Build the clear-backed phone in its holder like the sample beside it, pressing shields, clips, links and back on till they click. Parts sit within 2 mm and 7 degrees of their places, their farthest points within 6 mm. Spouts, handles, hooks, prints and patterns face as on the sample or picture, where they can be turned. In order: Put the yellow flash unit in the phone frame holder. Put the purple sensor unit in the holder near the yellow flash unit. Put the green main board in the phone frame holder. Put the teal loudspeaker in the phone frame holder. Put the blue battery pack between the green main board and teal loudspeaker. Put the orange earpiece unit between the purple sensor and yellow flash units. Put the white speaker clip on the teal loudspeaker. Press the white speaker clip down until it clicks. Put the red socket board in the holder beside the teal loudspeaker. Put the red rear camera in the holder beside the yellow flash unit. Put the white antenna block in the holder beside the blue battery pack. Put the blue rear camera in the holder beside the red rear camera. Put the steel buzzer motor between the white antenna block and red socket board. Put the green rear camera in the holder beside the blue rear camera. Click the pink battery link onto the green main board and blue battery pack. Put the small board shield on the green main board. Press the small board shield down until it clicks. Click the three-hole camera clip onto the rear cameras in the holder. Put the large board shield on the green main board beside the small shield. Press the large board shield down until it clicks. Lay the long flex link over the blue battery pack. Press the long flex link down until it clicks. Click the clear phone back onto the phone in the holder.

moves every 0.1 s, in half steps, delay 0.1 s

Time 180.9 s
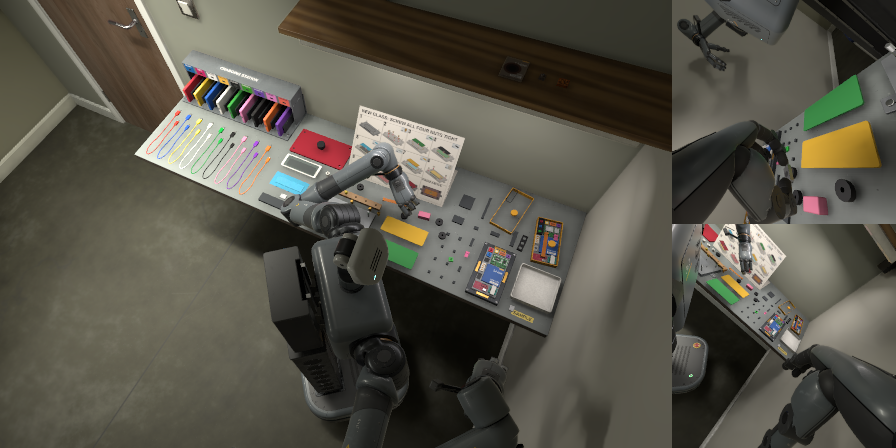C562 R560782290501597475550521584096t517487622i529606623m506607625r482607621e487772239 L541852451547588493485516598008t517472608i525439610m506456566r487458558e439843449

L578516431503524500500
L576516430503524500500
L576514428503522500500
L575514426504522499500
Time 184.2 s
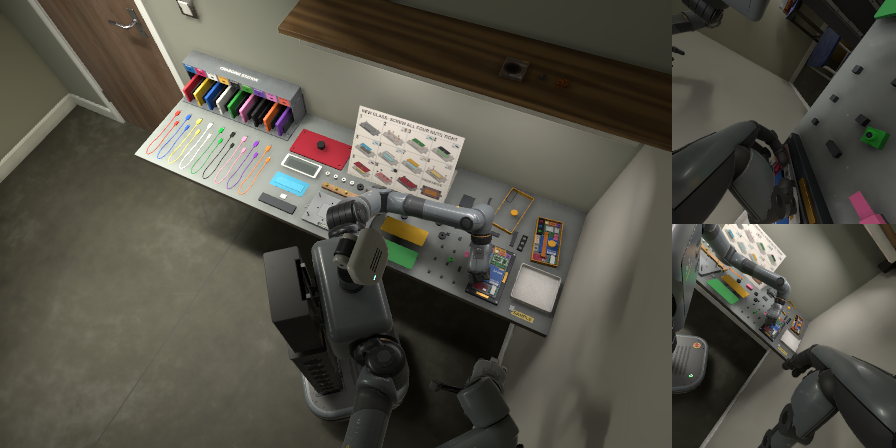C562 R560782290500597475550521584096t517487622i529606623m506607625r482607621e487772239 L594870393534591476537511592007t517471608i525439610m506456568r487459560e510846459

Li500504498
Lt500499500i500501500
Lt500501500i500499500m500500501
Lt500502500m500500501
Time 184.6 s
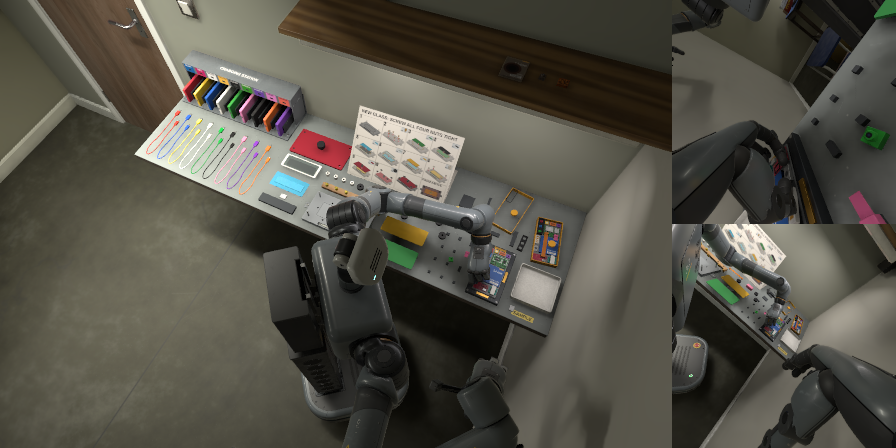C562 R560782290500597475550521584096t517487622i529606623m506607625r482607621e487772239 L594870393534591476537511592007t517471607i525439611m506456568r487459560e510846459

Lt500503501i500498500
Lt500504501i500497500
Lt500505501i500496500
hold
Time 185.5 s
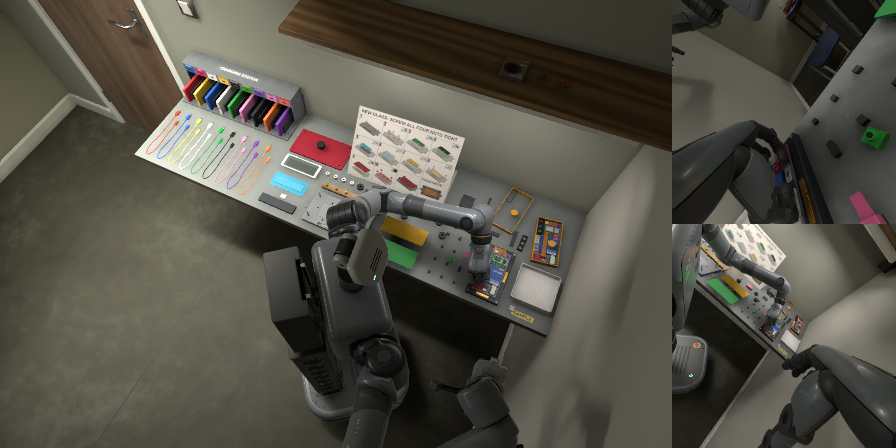C562 R560782290500597475550521584096t517487622i529606623m506607625r482607621e487772239 L594869393534591476537511592015t516477607i526434610m506456568r487459560e510846459

L498496501t501500500i500500498m500500506r500501506
L497484502501498502500t501497499r500500506
L491478509502492503500t500496500i500499499m500500505r500501505
L483480515506484508500r500500502e484500509
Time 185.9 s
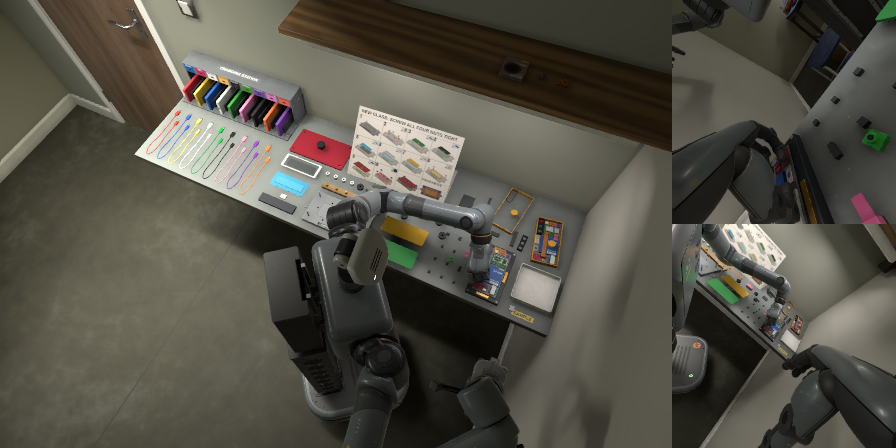C562 R561782290500597475550521584096t517487622i529606623m506607625r482607621e487772239 L593868393534591476537511592014t517476607i526435609m506456573r487460565e511846459

L475488520507478513500t500499501
L472494526509474516500
L470498527509472519500
L470500527509472519500
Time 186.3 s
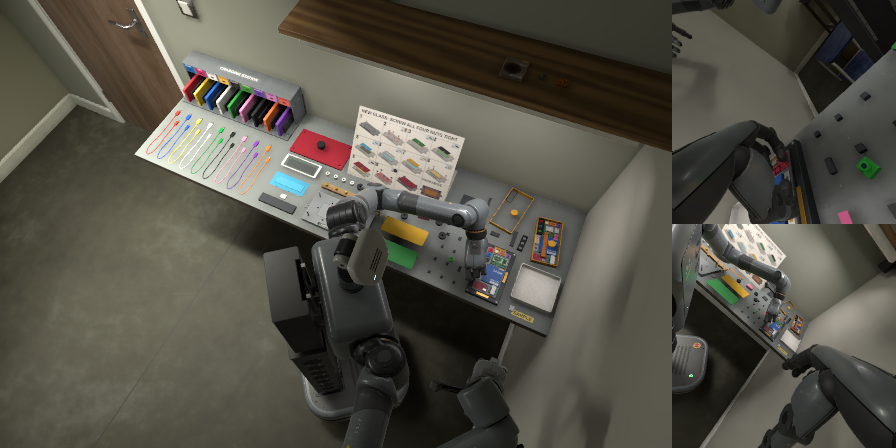C562 R560782290500597475550521584096t517487622i529606623m506607625r482607621e487772239 L588865398529595486521508597012t517473608i526434609m506456575r487460567e506846462

L470500530506470518500
L470498530506470518500
L470502530504472519500
L470506530504472519500
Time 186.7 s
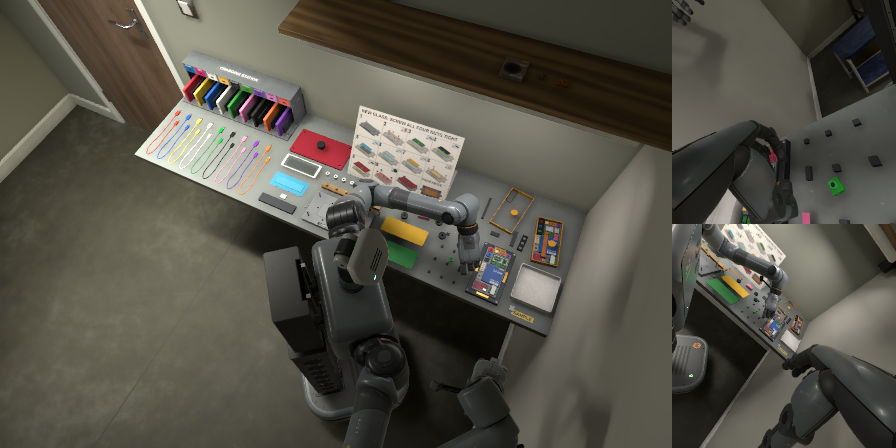C562 R561782290500597475550521584096t517487622i529606623m506607625r482607621e487772239 L581865404517598496498505600012t517473608i526434609m506456575r487460567e499844465

L473516527502472520500
L476532525500476517500
L482536520501482512500
L489528513500490507500
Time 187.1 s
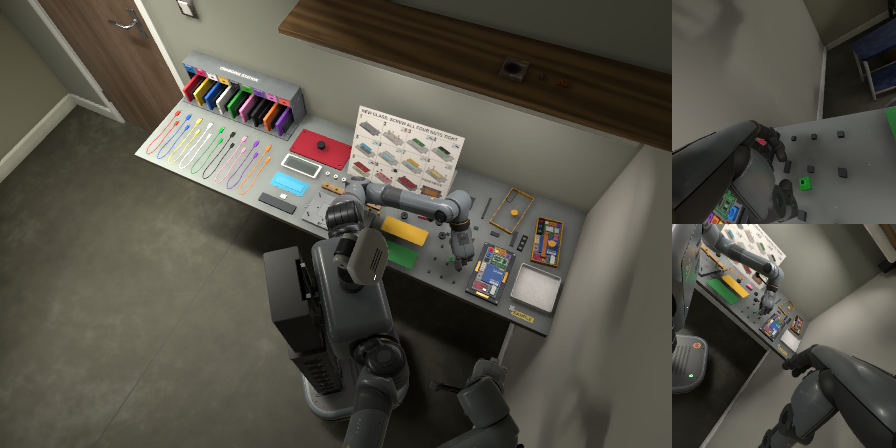C562 R561782290500597475550521584096t517487622i529606623m506607625r482607621e487772239 L575869410504600499478502598012t517473608i526434609m506456575r487460567e492844467

L495516504501496504500
hold
L500500500
hold
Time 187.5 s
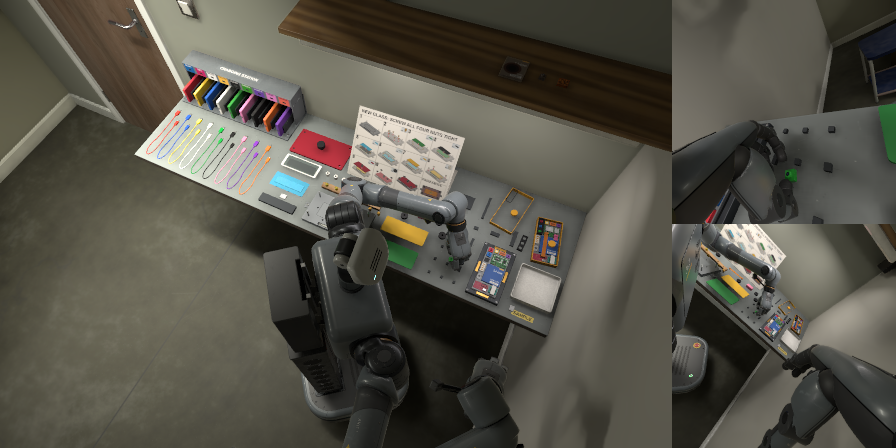C562 R561782290500597475550521584096t517487622i529606623m506607625r482607621e487772239 L573873412500600500473500596012t517473608i526434609m506456575r487460567e489844467

hold
L500504500
L500508500
L500508500
L500508500
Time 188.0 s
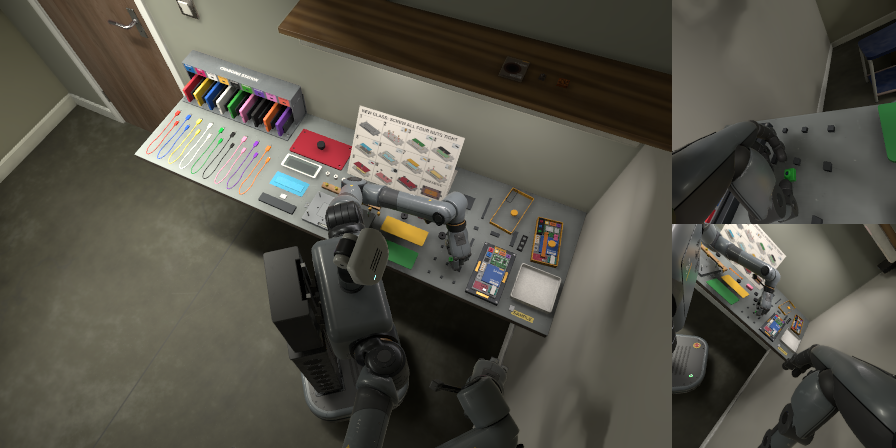C562 R561782290500597475550521584096t517487622i529606623m506607625r482607621e487772239 L573874412500600500473500596012t517473608i526434609m506456575r487460567e489845467

L500506500
L500504500
hold
hold
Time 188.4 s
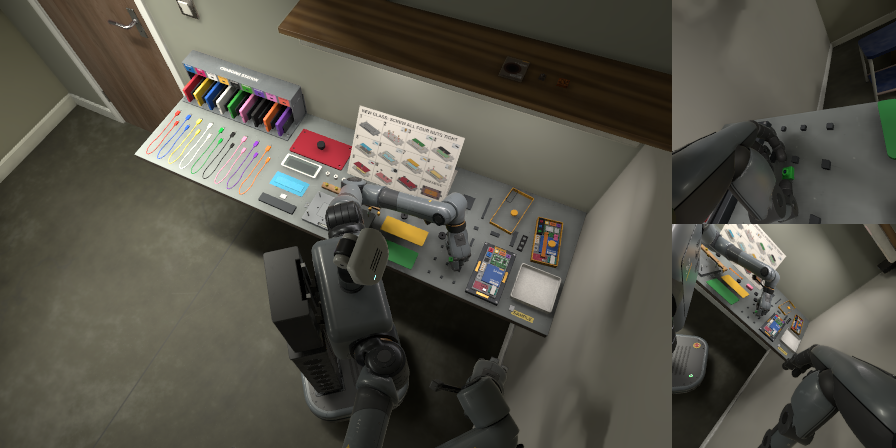C562 R560782290500597475550521584096t517487622i529606623m506607625r482607621e487772239 L573875412500600500473500596012t517473608i526434609m506456575r487460567e489845467

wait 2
Lt500498500i500503500
Lt500495500i500505500
hold
Li500505500
Li500505500
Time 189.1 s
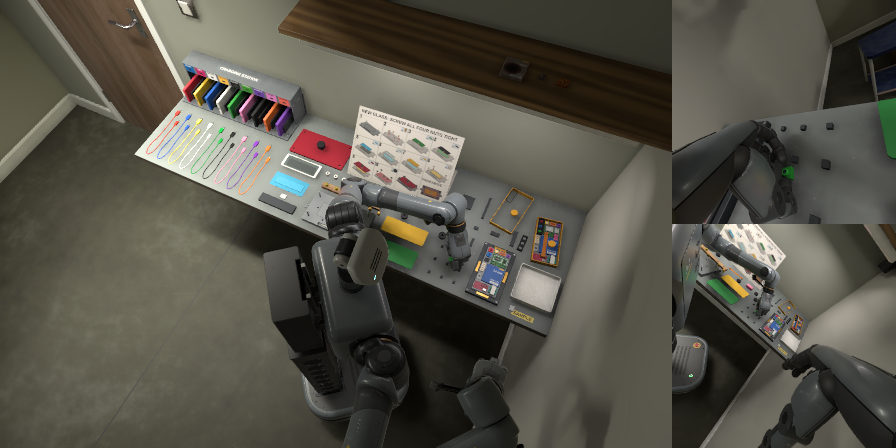C562 R561782290500597475550521584096t517487622i529606623m506607625r482607621e487772239 L573875412500600500473500596006t517470608i525438609m506456575r487460567e489845467

Lt500499500i500505500
Lt500498500i500505500
Lt500497500i500505500
Lt500499499i500501499
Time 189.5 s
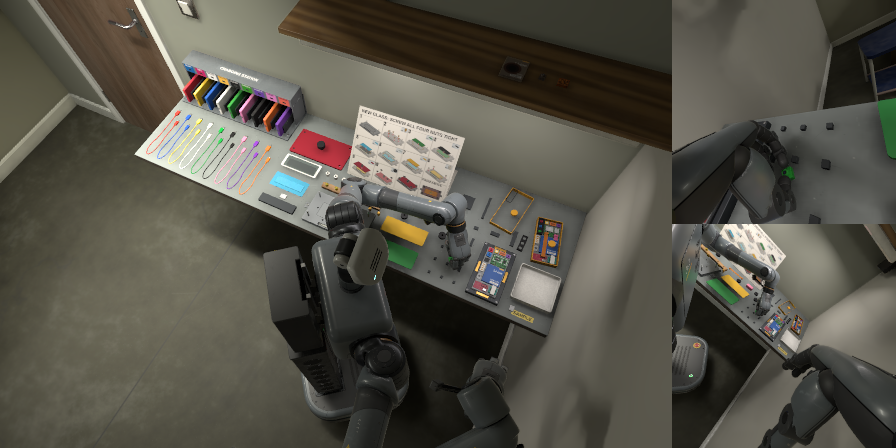C562 R561782290500597475550521584096t517487622i529606623m506607625r482607621e487772239 L573875412500600500473500596003t517468608i525443609m506456575r487460567e489845467

Lt501497497i500503497m500500497r500500497
hold
Lt501495498i500505498m500500497r500500497
Lm500500497r500500497
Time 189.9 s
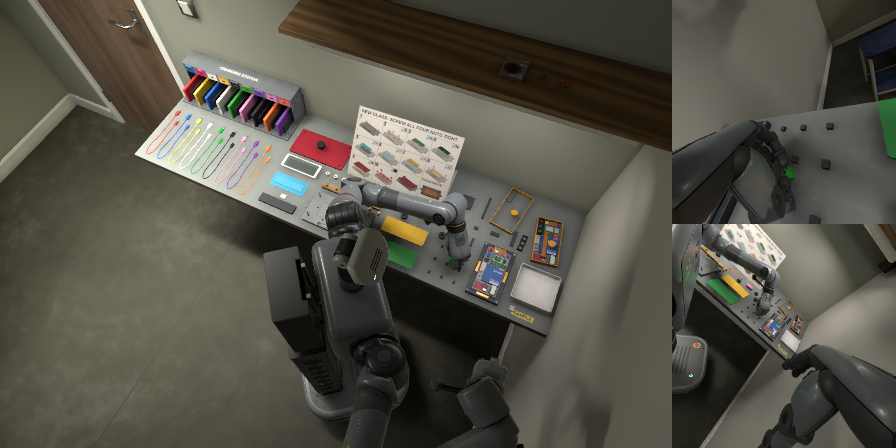C562 R561782290500597475550521584096t517487622i529606623m506607625r482607621e487772239 L573875412500600500473500596003t517469608i525443609m506456573r487460564e489845467

Lm500500497r500500497
Lm500500497r500500497
L500498500
L503484500500496500500m500500497r500499498
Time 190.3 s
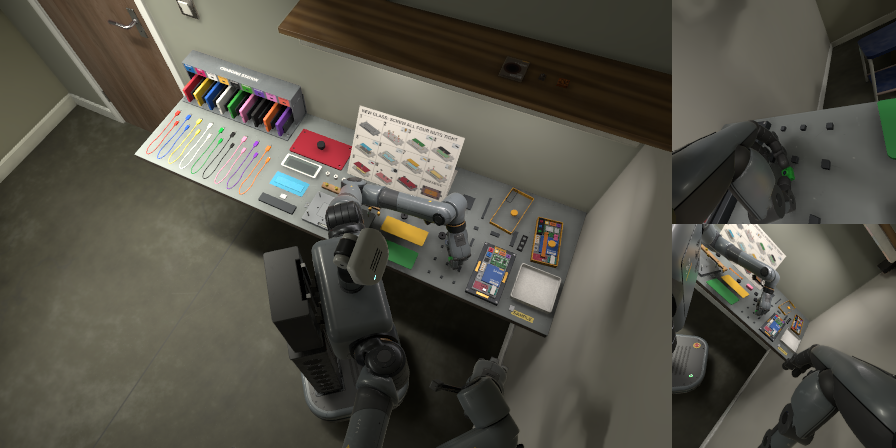C562 R561782290500597475550521584096t517487622i529606623m506607625r482607621e487772239 L573875412500600500473500596003t517469608i525443610m506456569r487460561e489845467

L510468500500490500500
L523454498500478500500
L536448496500466500500m500500498r500499499
L546464496500456500500
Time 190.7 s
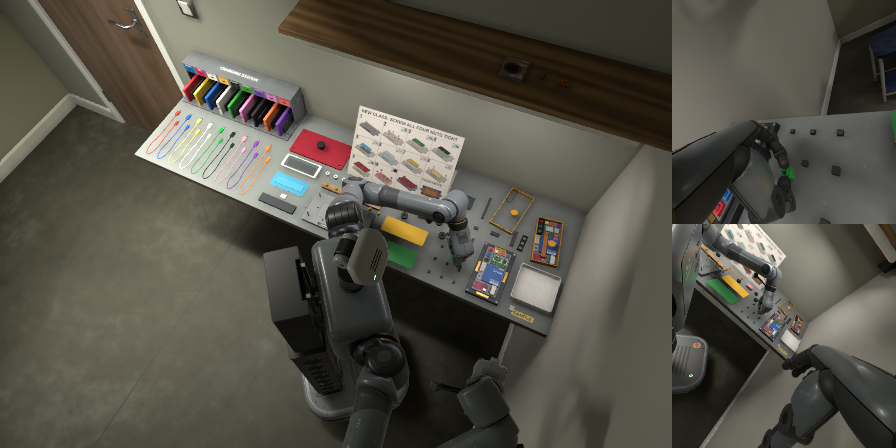C562 R560782290500597475550521584096t517487622i529606623m506607625r482607621e487772239 L576869412500600500465500594003t517469608i525443610m506456566r487459559e491844467

L554486496499448498500
L558498495499444498500e520520476
L557500493500444500500e526522471
L555500494502444499500
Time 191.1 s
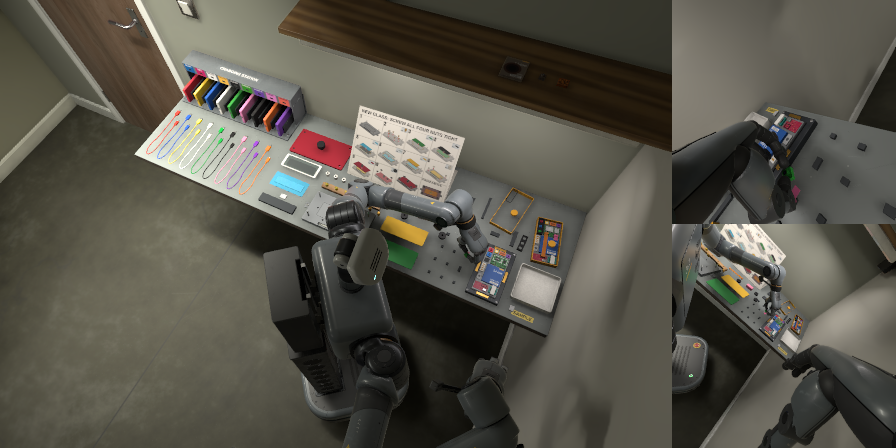C562 R560782290500597475550521584096t517487622i529606623m506607625r482607621e487772239 L587864411500600499434500575003t517469608i525443610m506456565r487458558e496846464

L555502494502446499500
L551512495502450499500
L544520495500458497500
L500500500500500500500
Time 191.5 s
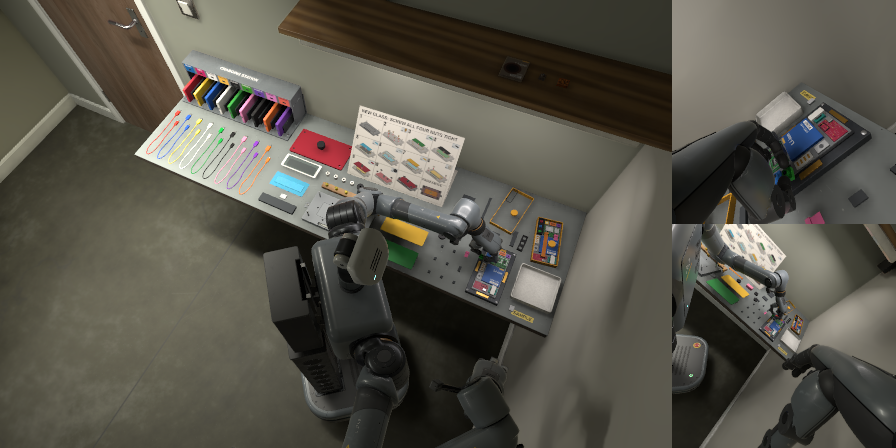C562 R560782290500597475550521584096t517487622i529606623m506607625r482607621e487772239 L598865411499600501410499544003t517469608i525443610m506456565r487458558e503849459

hold
hold
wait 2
L500500500500500500500
Le501492509
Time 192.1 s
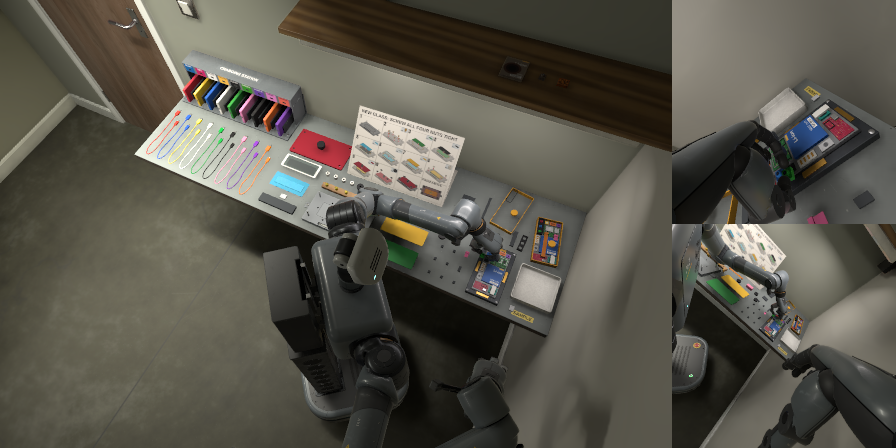C562 R560782290500597475550521584096t517487622i529606623m506607625r482607621e487772239 L599865411499600501410499544003t517469608i525443610m506456565r487458558e503849459

Le502484516
Le501480519
hold
hold
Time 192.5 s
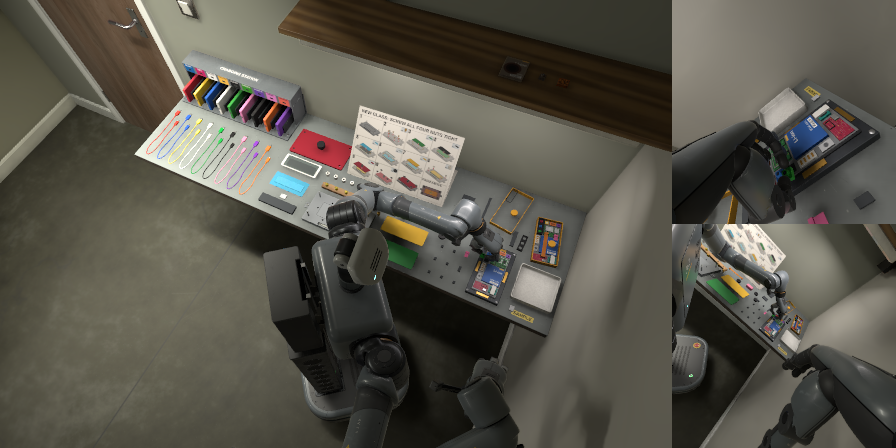C562 R560782290500597475550521584096t517487622i529606623m506607625r482607621e487772239 L599865411499600501410499544003t517469608i525443610m506456565r487458558e503847462

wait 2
L500500500
Le502484516
Le504458536
Le506440550
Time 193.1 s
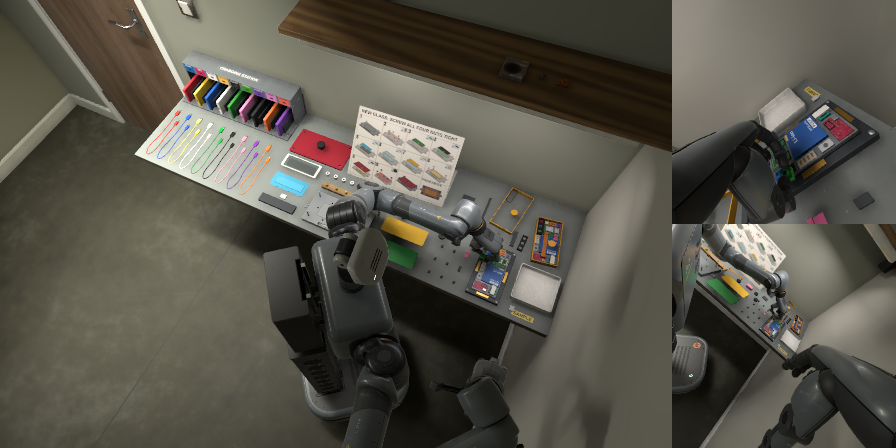C562 R560782290500597475550521584096t517487622i529606623m506607625r482607621e487772239 L599865411499600501410499544003t517469608i525443610m506456565r487458558e503845463

L500500500e508434549
Le509432543
Le509432536
Li500506497e508440529
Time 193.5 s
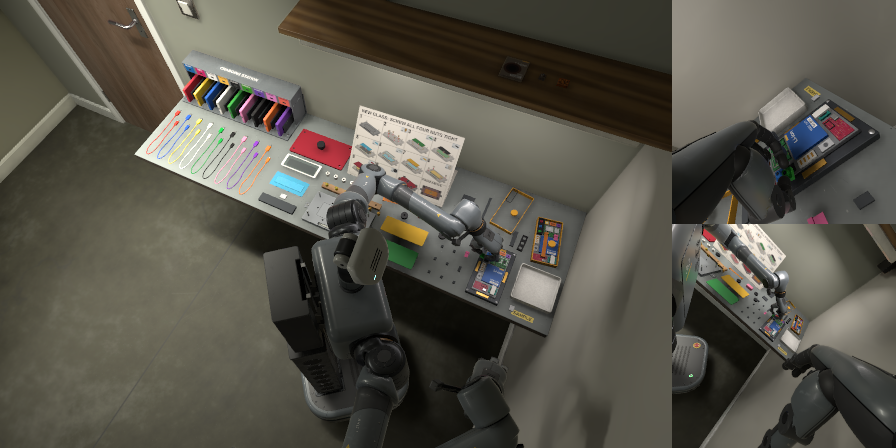C562 R561782290500597475550521584096t517487622i529606623m506607625r482607621e487772239 L599865411499600501410499543003t517469608i525443610m506456565r487458558e505832473

hold
hold
hold
L504490499500496500500
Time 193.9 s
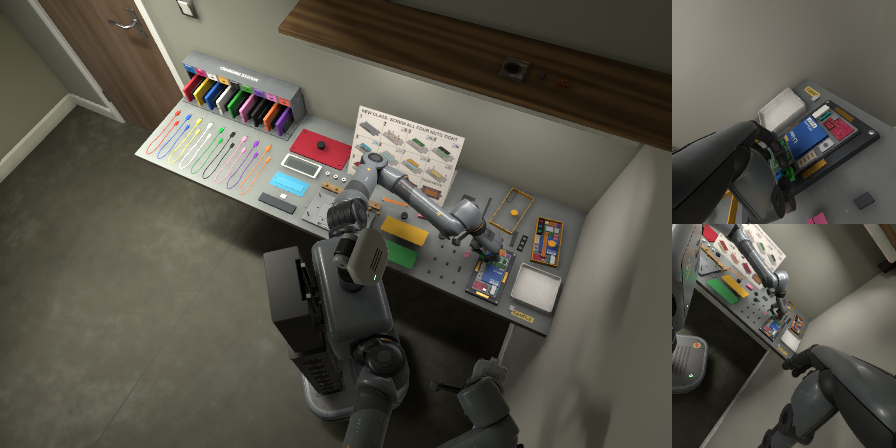C562 R561782290500597475550521584096t517487622i529606623m506607625r482607621e487772239 L599865411499600501410499543003t517469608i525444610m506456565r487458558e506824477

L510480497499490498500
L518482494497484500500
L521494492497480500500
L515516494499486498500
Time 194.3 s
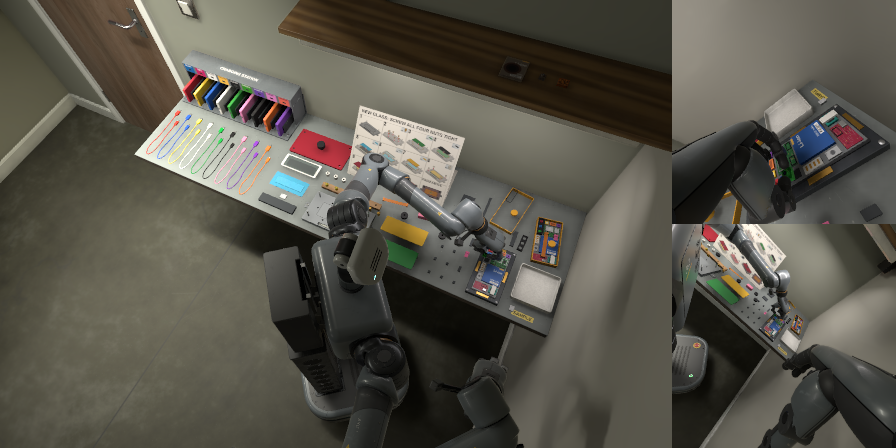C562 R560782290500597475550521584096t517487622i529606623m506607625r482607621e487772239 L601862410499600500407499537003t517469608i525444610m506456565r487458558e508825476

L506534498502494499500
L501534502
L500522500
hold
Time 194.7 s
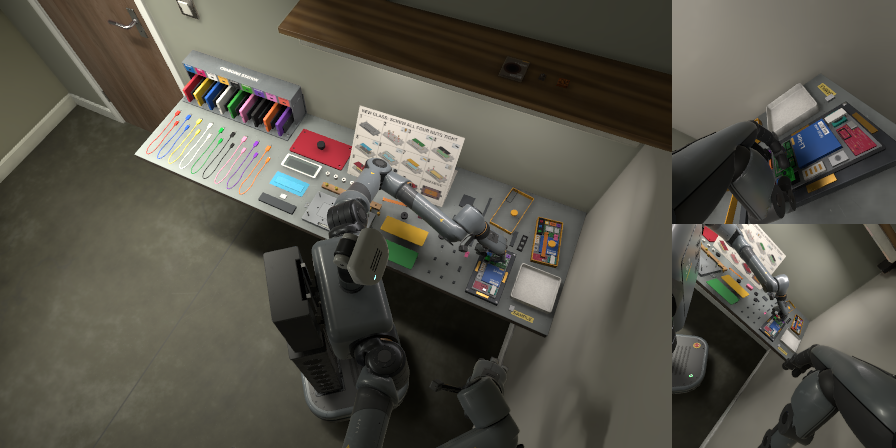C562 R561782290500597475550521584096t517487622i529606623m506607625r482607621e487772239 L603867410500600500405500531003t517469608i525444610m506456565r487458558e509828473

L500504500
L500500500
hold
hold
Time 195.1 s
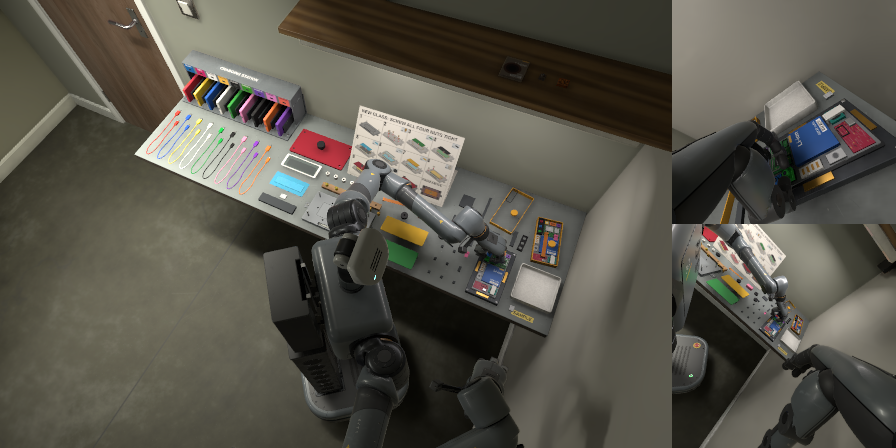C562 R561782290500597475550521584096t517487622i529606623m506607625r482607621e487772239 L603869409500600500405500531003t517469608i525444610m506456565r487458558e509829473

hold
L500502500498498501500
L502506499500498503500
L502508499
L500508500
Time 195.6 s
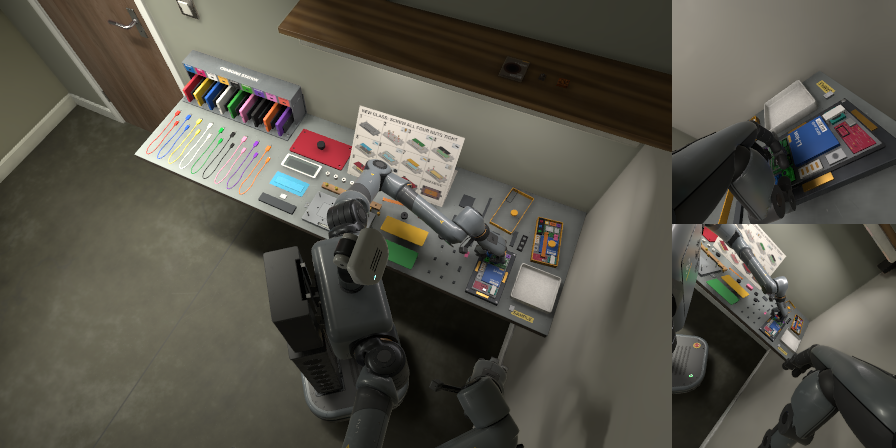C562 R560782290500597475550521584096t517487622i529606623m506607625r482607621e487772239 L603870409499600500405499530003t517469608i525444610m506456565r487458558e509829473

L498506501
L500504500
L500502500
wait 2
Lt501497499i500503498
Lt500500501i500501500
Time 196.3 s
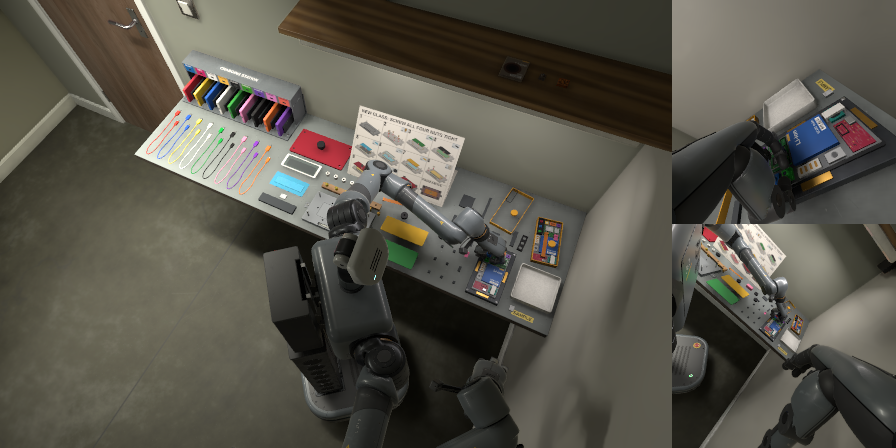C562 R560782290500597475550521584096t517487622i529606623m506607625r482607621e487772239 L603870409499600500405499530003t517469608i525444609m506456565r487458558e509830473

Lt500501500i500499500
Lt500502500i500498500
Lt500503500i500497500
Lt500504500i500496500
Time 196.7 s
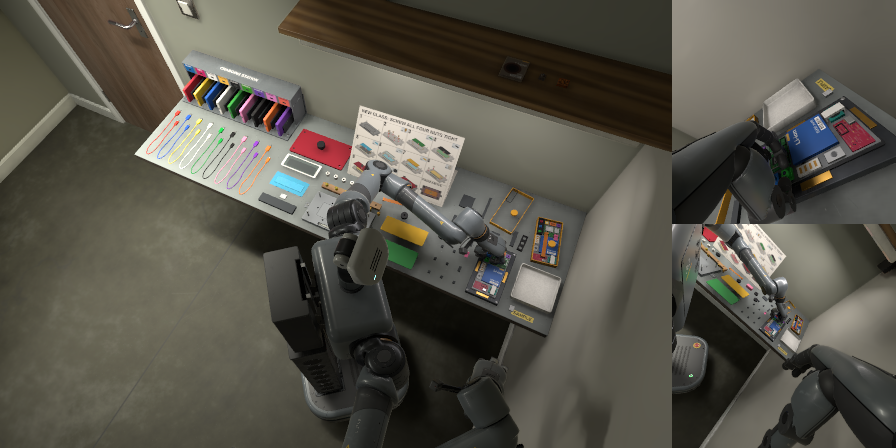C562 R560782290500597475550521584096t517487622i529606623m506607625r482607621e487772239 L603871409499600500405499530004t517470608i525443609m506456565r487458558e509830473

Lt500502500i500496501
Lt500499500i500496501
hold
Lt500499500
hold
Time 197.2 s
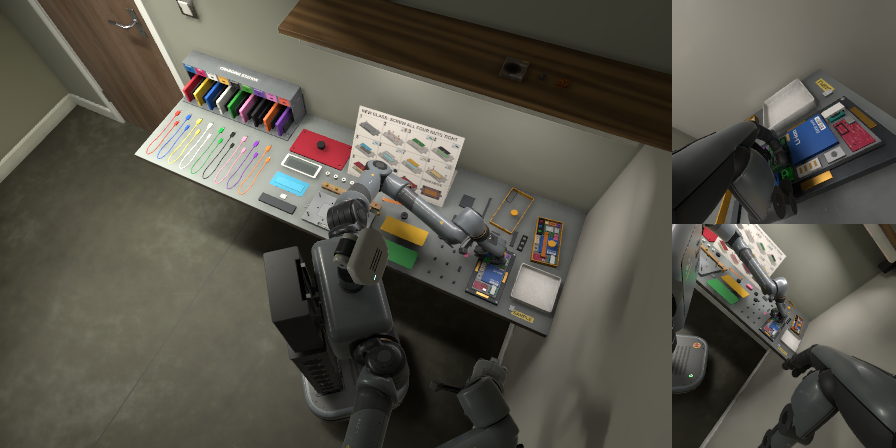C562 R560782290500597475550521584096t517487622i529606623m506607625r482607621e487772239 L603871409499600500405499530008t517472608i525439609m506456565r487458558e509830473

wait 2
L500488500t500501500i500495500m500500503r500501503
L497474502i500494500m500500506r500501505
L486468508t500500499i500497499m500501507r500502506
L472476516i500501499m500500506r500501505
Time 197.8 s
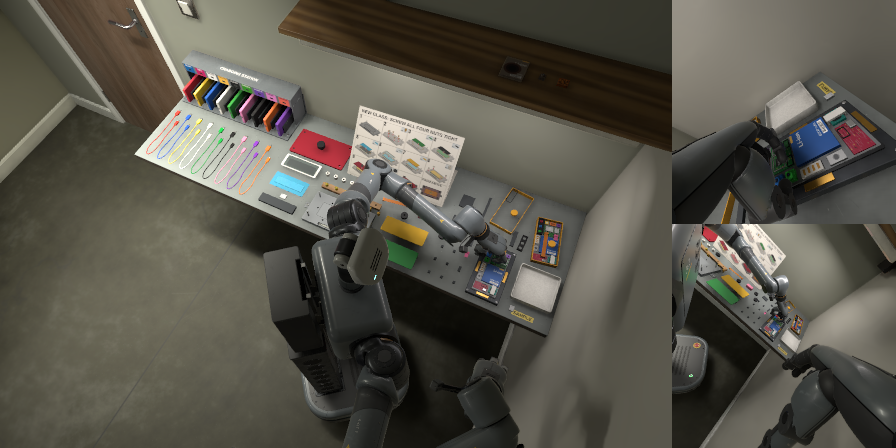C562 R561782290500597475550521584096t517487622i529606623m506607625r482607621e487772239 L602867410499600500405499530011t517472608i526434609m506456569r487459562e509829473

L450488529499500498500i500502500m500500504
L435500537r500500502
L442518532m500500502
L461532521
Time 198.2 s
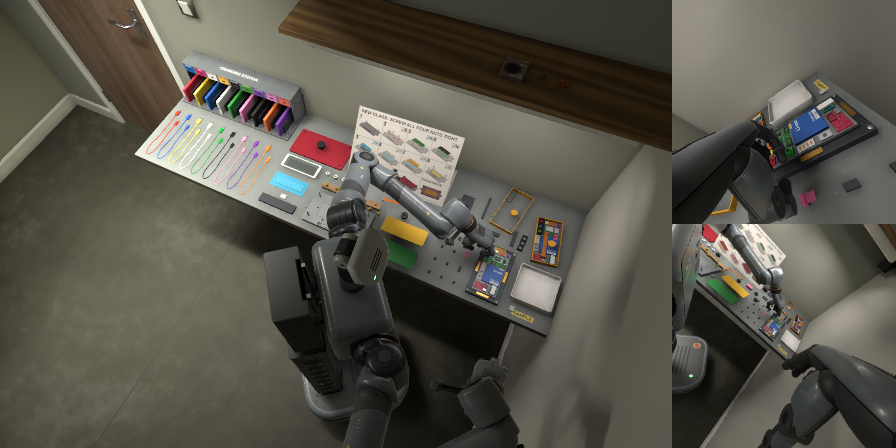C562 R560782290500597475550521584096t517487622i529606623m506607625r482607621e487772239 L591866416500600500405500530010t517472607i526436609m506456574r487460566e498824479

L483530510
L495522504e491498501
hold
hold
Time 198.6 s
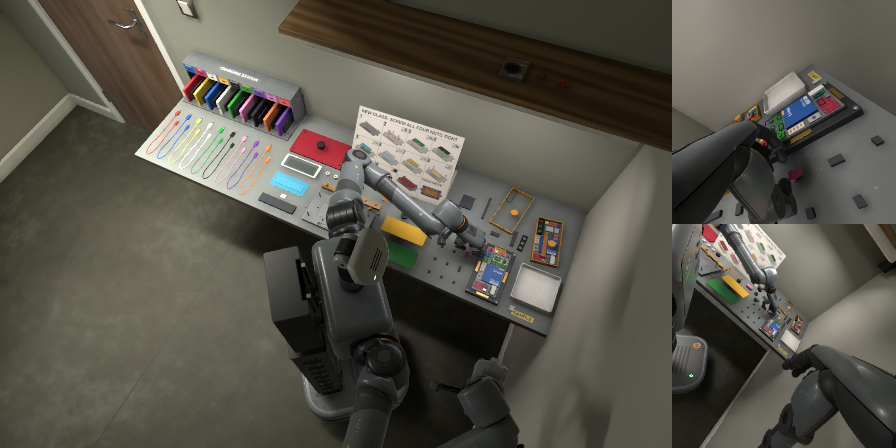C562 R561782290500597475550521584096t517487622i529606623m506607625r482607621e487772239 L588871418500600500405500530009t517472607i526436609m506457575r487460566e492823480

hold
hold
L502504499
L502510499
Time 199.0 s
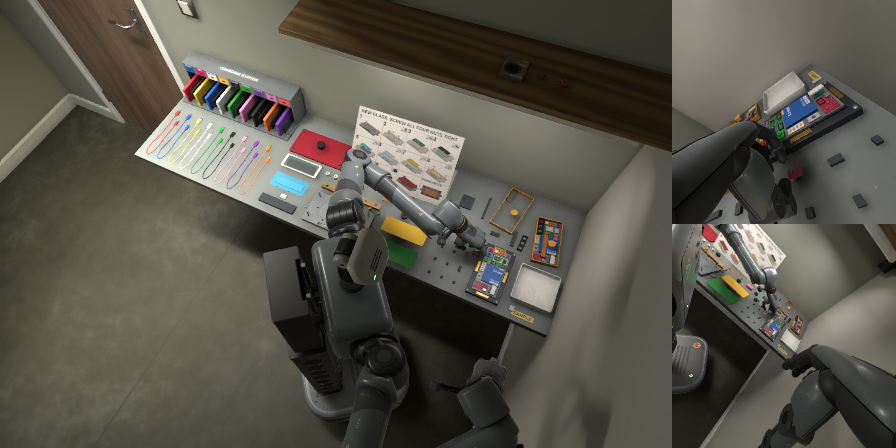C562 R560782290500597475550521584096t517487622i529606623m506607625r482607621e487772239 L588871418500600500405500530009t517472607i526436609m506457575r487460566e492823480

L499510498
L500508500
L500506500
L500504500
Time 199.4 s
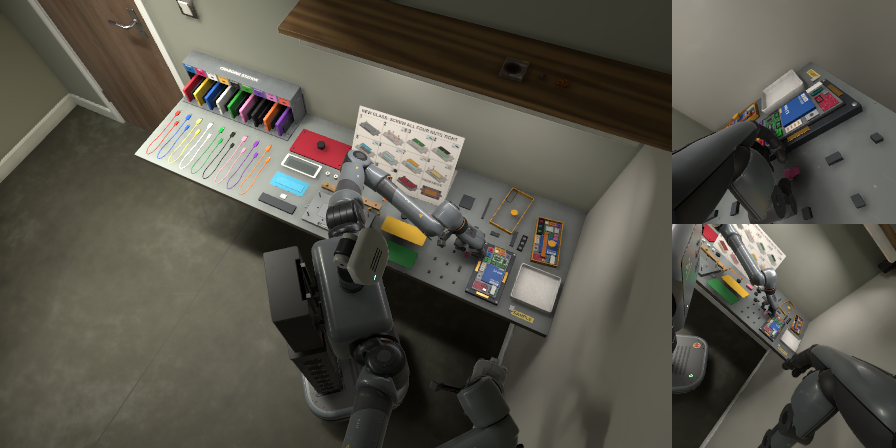C562 R560782290500597475550521584096t517487622i529606623m506607625r482607621e487772239 L588873418499600500405500530009t517472607i526436609m506457575r487460566e492824480

hold
hold
Lt500498500i500503500
Lt500496500i499505500
Li499505500
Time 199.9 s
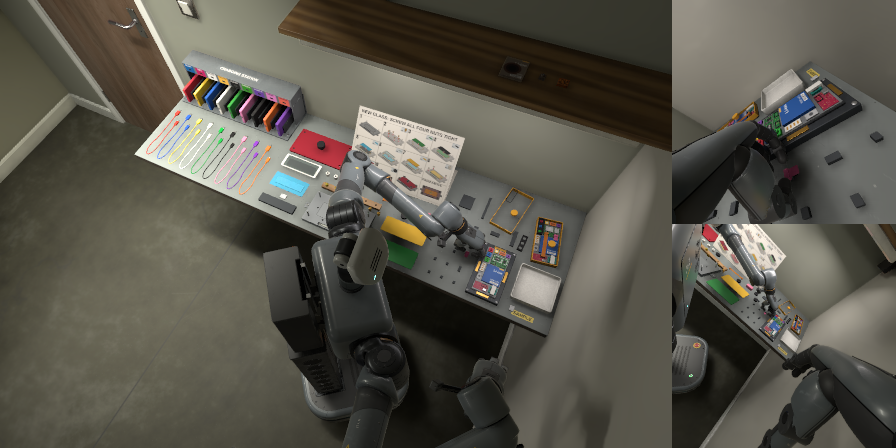C562 R560782290500597475550521584096t517487622i529606623m506607625r482607621e487772239 L588874418499600500405500530008t517471607i525437609m506457575r487460566e492824479

Lt500497500i499505499
Li499505499
Lt500498500i499505500
Lt500497500i499505500
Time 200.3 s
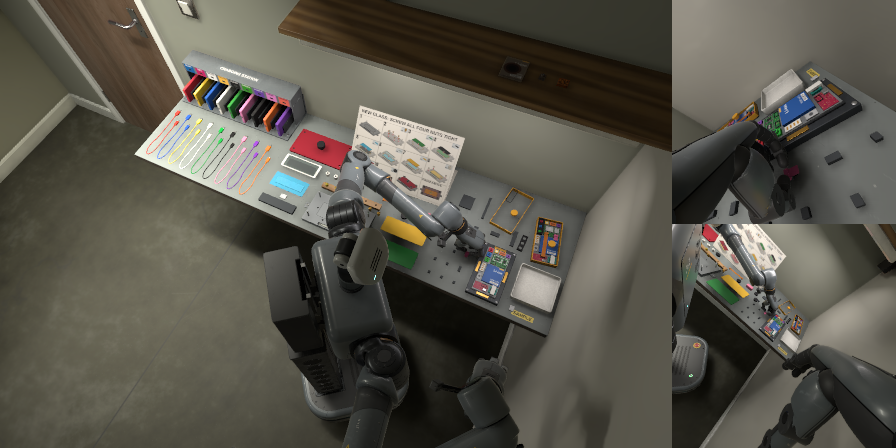C562 R561782290500597475550521584096t517487622i529606623m506607625r482607621e487772239 L588874418499600500405500530001t517468608i525444609m506457575r487460566e492824479

Lt501499499i500501499m500500499
Lt501497498i500502497m500500497r500500497
hold
Lt501495498i500505498m500500497r500500497
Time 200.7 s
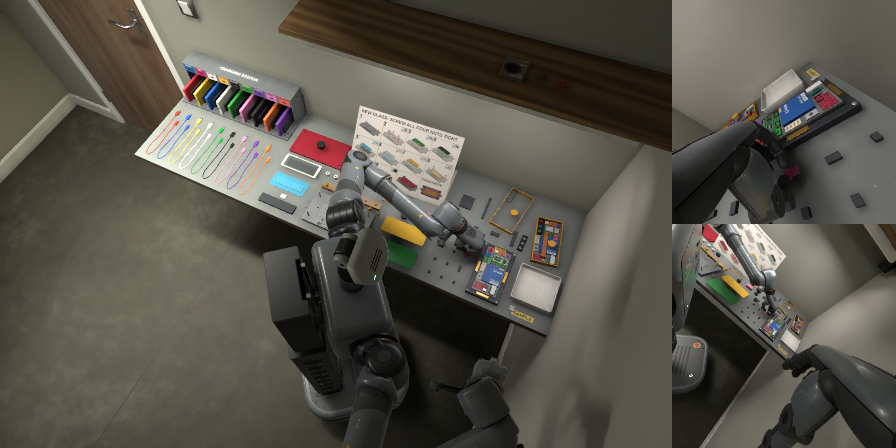C562 R561782290500597475550521584096t517487622i529606623m506607625r482607621e487772239 L588874418499600500405500530001t517468608i525444609m506456573r487460565e492824479

Lm500500497r500500497
Lm500500497r500500497
Lm500500497r500500497
hold
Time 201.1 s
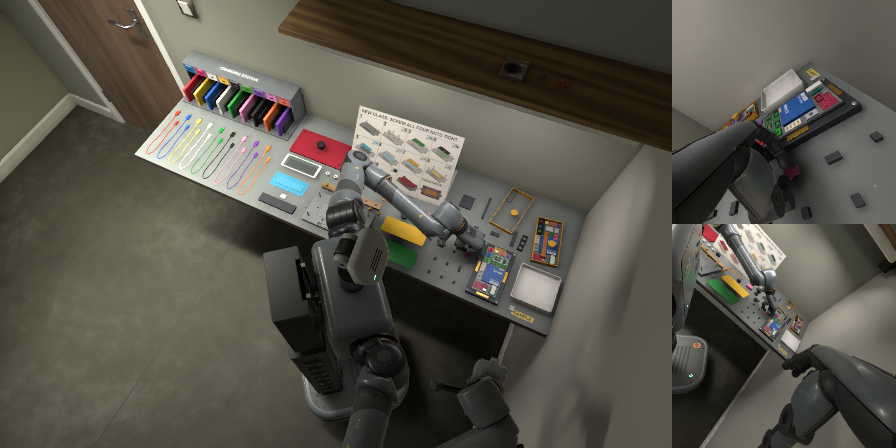C562 R560782290500597475550521584096t517487622i529606623m506607625r482607621e487772239 L588874418499600500405500530001t517468608i525444609m506456569r487460561e492824479

L500498500m500500497r500499498
L505486496
L516468491
L536448479m500499498r500499499
L557440466
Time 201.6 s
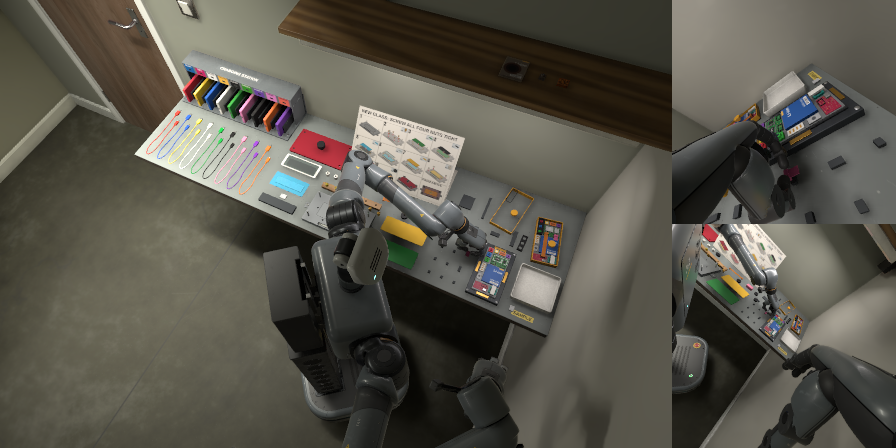C562 R560782290500597475550521584096t517487622i529606623m506607625r482607621e487772239 L589870417500600500405500530001t517468608i525444609m506456566r487459559e494823479

L576460455
L584488449
L579512452
L568526461500502497500
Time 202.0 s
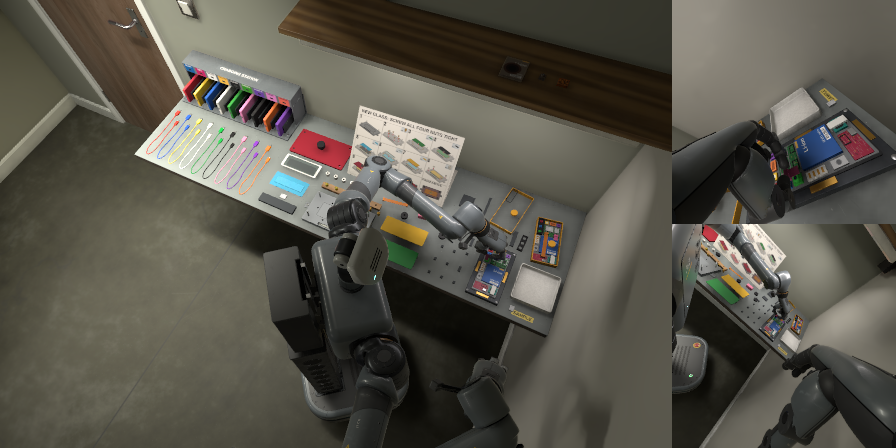C562 R561782290501597475550521584096t517487622i529606623m506607625r482607621e487772239 L604862408499600500405499530001t517468608i525444609m506455565r487458558e512827473

L544528476
L521520488
L506512495
hold
